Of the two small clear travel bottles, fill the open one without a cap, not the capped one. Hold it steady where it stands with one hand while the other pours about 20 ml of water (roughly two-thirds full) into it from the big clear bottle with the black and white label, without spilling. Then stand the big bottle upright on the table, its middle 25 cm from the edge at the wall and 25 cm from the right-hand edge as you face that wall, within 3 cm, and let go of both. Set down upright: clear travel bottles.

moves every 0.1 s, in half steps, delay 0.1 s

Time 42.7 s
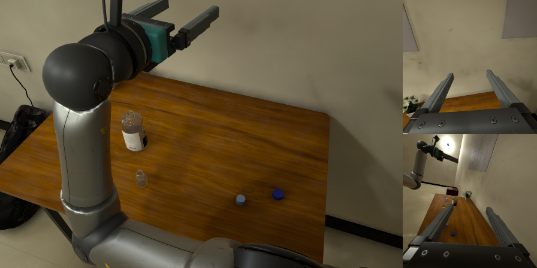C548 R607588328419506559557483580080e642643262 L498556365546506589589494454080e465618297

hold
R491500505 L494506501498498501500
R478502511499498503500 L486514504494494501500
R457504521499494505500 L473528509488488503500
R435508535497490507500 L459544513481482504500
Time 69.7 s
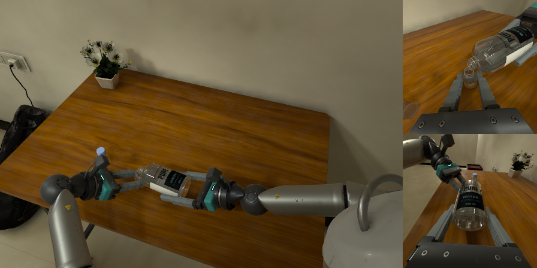C548 R482670353414535537539500592067e593624309 L465677365567553552561500421031e458659276

hold
R500498500500500500500
hold
hold
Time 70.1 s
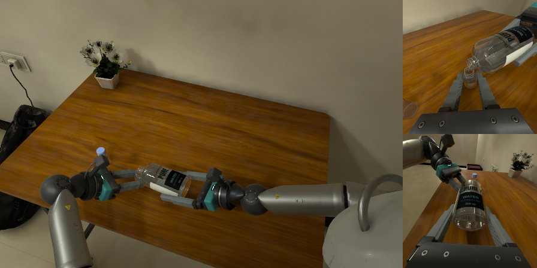C548 R482670353414535537539500592067e593623309 L465677365567553552561500421031e458659276

hold
R500498500500500500500e501502502
R499500498e503506501
R499504498501500506500e514534501
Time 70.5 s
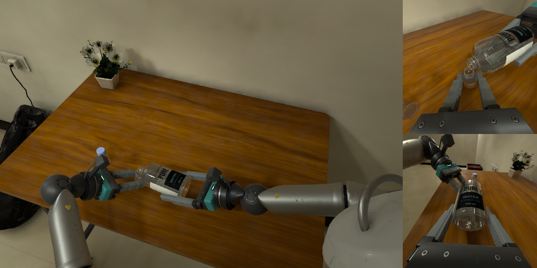C548 R482670353414535536539500592067e593624309 L465677365567553552561500421031e458659276

R499508498506500513500e519560500
R500508500507500515500e523574495
R498510501507500515500e515574491
R498508501506500513500
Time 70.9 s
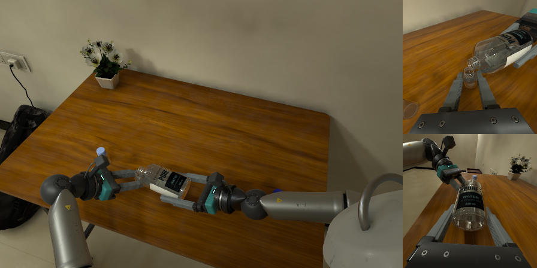C548 R482671353411527538539500592067e597638308 L465677365567553552561500421031e458658276

R499502498503500510500
hold
R500500500
hold
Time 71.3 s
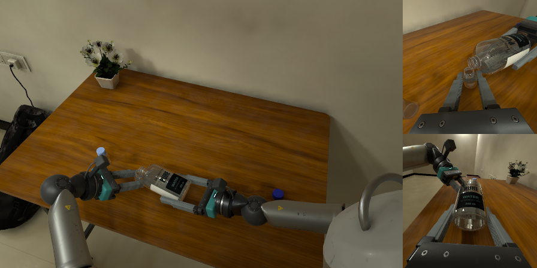C548 R482672353410521538539500592067e598643307 L465677365567553552561500421031e458658276

hold
hold
hold
hold
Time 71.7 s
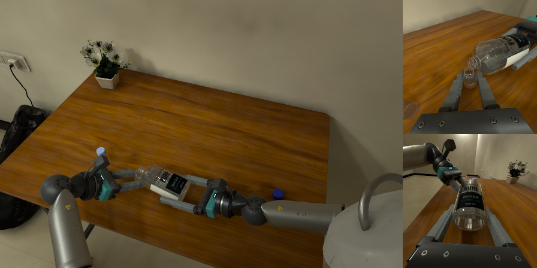C548 R482672353410521538539500592067e597643307 L465677365567553552561500421031e458658276

hold
hold
hold
R500498500
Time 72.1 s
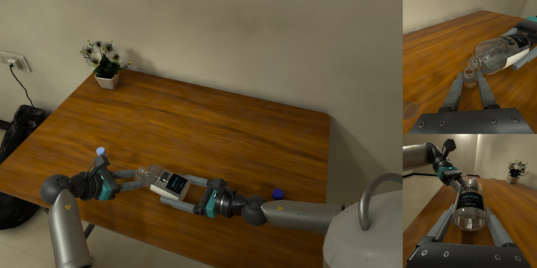C548 R482672353410521538539500592067e597643307 L465677365567553552561500421031e458658276

R500496500499500498500
R502494499499500494500
R502492499498500492500
R502494499496500493500
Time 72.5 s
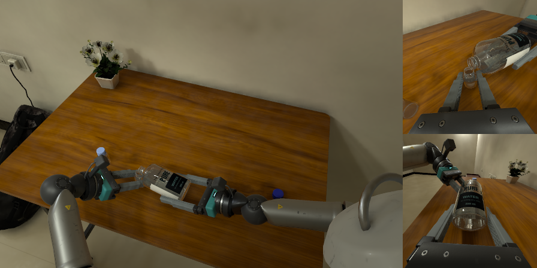C548 R482671353411524538539500592067e597637309 L465677365567553552561500421031e458658276

R500494500496500493500
R500494500498500492500
R502494499498500492500
R503494501496500493500
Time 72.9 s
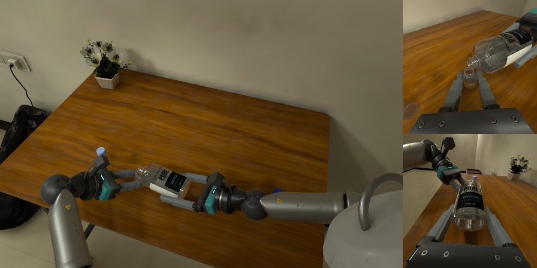C548 R482670353412530537539500592067e595629309 L465677365567553552561500421031e458658276

R500494500497500495500
R500496500500500496500
hold
hold
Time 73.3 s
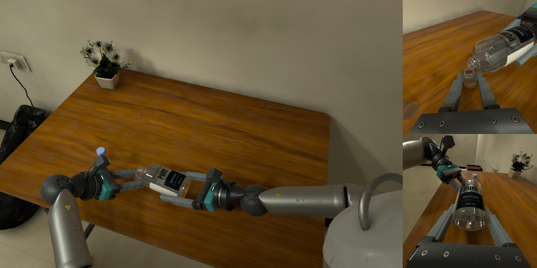C548 R482669353414534537539500592067e594624309 L465677365567553552561500421031e458658276

hold
R500498500500500500500
hold
R499502498501500506500
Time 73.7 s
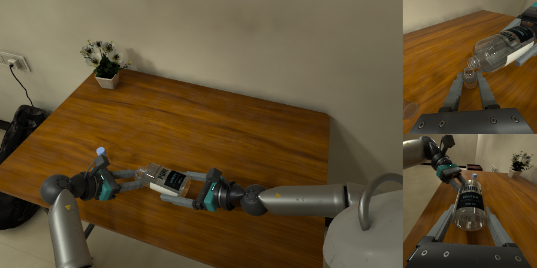C548 R482669353414534537539500592067e593624309 L465677365567553552561500421031e458658276

R499508498504500511500
R498510501507500515500
R498508501507500515500
R500506500506500513500
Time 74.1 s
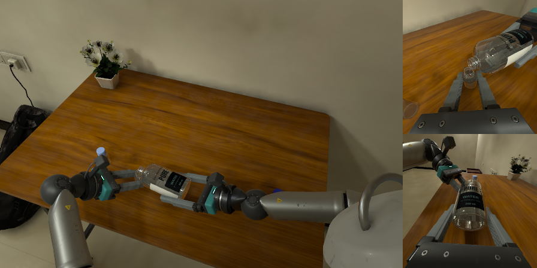C548 R482671353411526538539500592067e597637309 L465677365567553552561500421031e458658276

R500502500503500510500
hold
hold
R500500500
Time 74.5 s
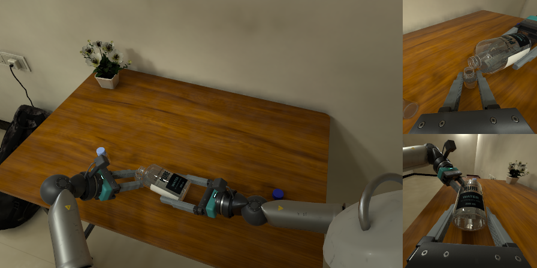C548 R482672353410521538539500592067e598642307 L465677365567553552561500421031e458658276

hold
hold
hold
hold
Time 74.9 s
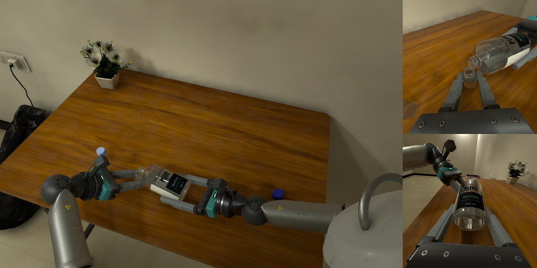C548 R482672353410521538539500592067e598643307 L465677365567553552561500421031e458658276

hold
hold
hold
hold
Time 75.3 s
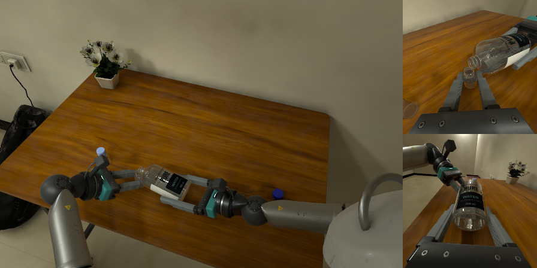C548 R482672353410521538539500592067e598643307 L465677365567553552561500421031e458658276

R502492499502500503500
R503484498504500507500 L500500500500500500525
R508476498504500511500
R512466500504498514500
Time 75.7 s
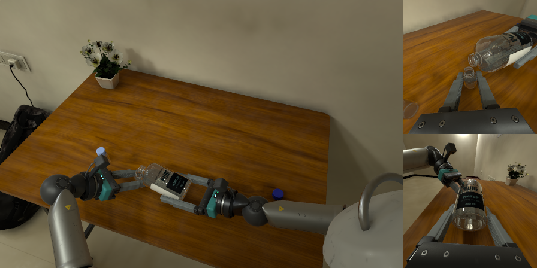C548 R482670353409517539539500592067e600645307 L465677365567553552561500421036e458658276

R525458515507498515500
R538452528507498515500 L500500500
R549450538506496513500
R551450542506494513500 L499498498
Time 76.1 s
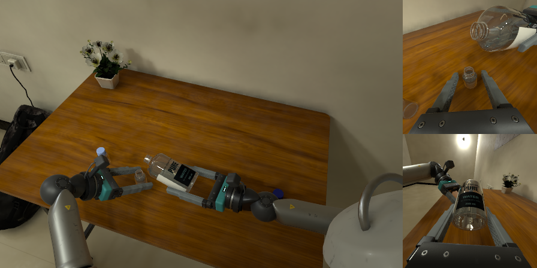C548 R489661357408506538538500593067e607650305 L465678365567553552561500421056e458658276

R553450545506496513500 L491490494
R553450545503496512500 L483478487
R552448543503496512500 L468456475500500500503
R552450543504496511500 L460440465498498497505
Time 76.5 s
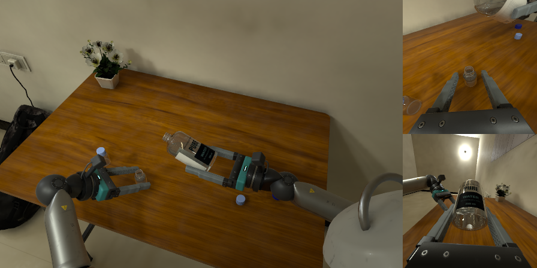C548 R501650367406497534534501594067e611652305 L462674362567553552561500421056e456656275

R544456539504496511500 L477434474491494489500
R539464533503496510500 L503436486482490483500
R525474522502498508500 L526444501479486477500
R515482514 L539452507478484476505
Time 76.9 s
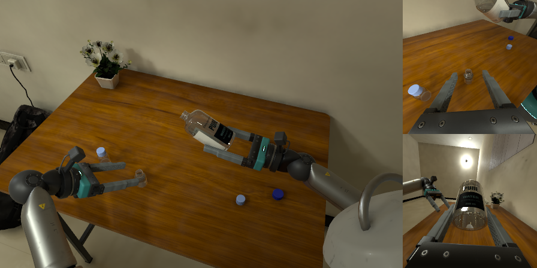C548 R510641374406489531531500595067e611651305 L459660358569551551565487425061e454652275

R506492506 L544456511477486474500
L545456513476486472503
L543456514476484472500
L542456512477484474500
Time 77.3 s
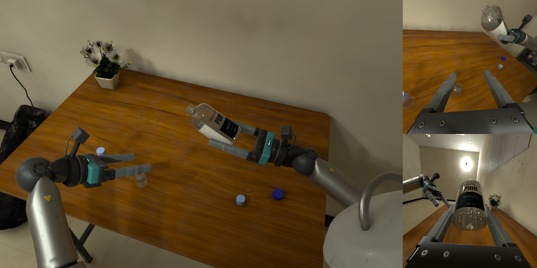C548 R512640376406488531531500595067e612651305 L469650360573546551568462437069e454651275

L544456511477484474500
L545458513477484474505
L543458514476484472500
L542456512476484472503
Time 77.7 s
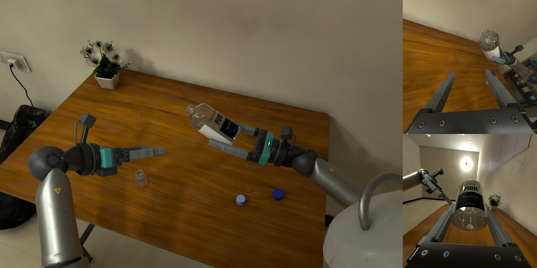C548 R512640375406488531531500595067e612651305 L478641363575541552565439454074e454649276

L542456512477484474500
L545458513477484474500
L553464515478486476500
L559472513482488478503
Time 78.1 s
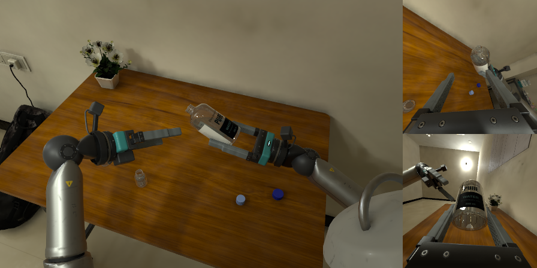C548 R511640375406488531531500595067e612651305 L488632365576535554555421474077e453647277

L553482510486490485500
L537492508492494491500
L519498505497498495500
L505500501
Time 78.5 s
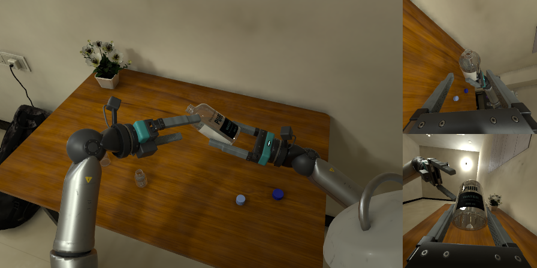C548 R512640375406488531531500595067e612651305 L498629367577533555548414484080e453647278

hold
hold
L508504505
L516508511
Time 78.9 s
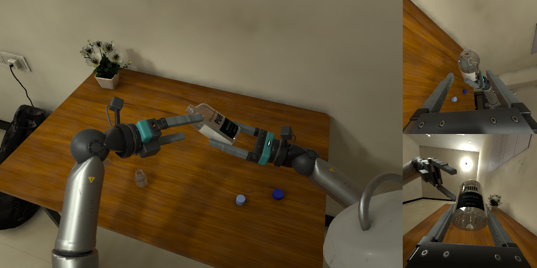C548 R511640375406488531531500595067e612651305 L498629368577532555548413484080e453647278

L527514521
L535516528
L538516528
L538516528
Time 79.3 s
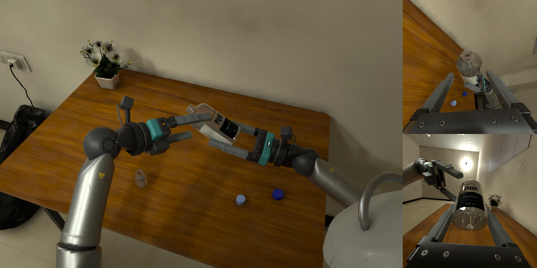C548 R512640375406488531531500595067e612651305 L505632372577532555548413484080e453644281

L537516527
L537516527
L530512522
L521510515
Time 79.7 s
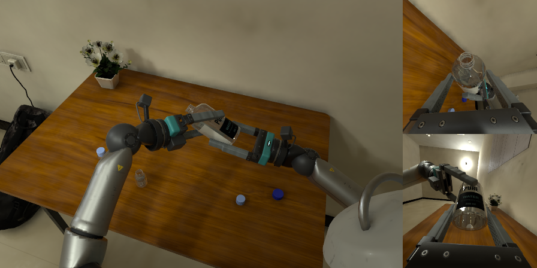C548 R511640375406488531531500595067e612651305 L513635378577532555548413484080e453640284

hold
hold
hold
L500500500500500500495
